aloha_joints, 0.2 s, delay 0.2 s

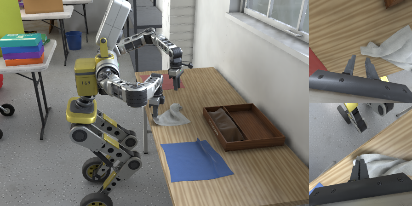R joints 117 69 -118 140 -84 79 -90, 285 -227 50, -1 5 -100, 38 92 4, 2. L joints 109 8 -102 84 106 -80 38, 447 -34 112, 7 -3 -100, -59 -81 -2, 29. Torso joints 220. Base. Camera 54 -1626 866, 14 87 -47, 99 -16 0
[1.904, 0.134, -1.778, 1.474, 1.854, -1.398, 0.665, 0.27, 2.041, 1.210, -2.059, 2.443, -1.470, 1.379, -1.566, 0.02, 0.220, 0.000, 0.000, 0.000]

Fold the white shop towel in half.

[1.888, -0.040, -1.812, 1.395, 1.774, -1.262, 0.816, 0.27, 2.032, 1.280, -2.051, 2.415, -1.428, 1.358, -1.794, 0.00, 0.219, 0.000, 0.000, 0.000]
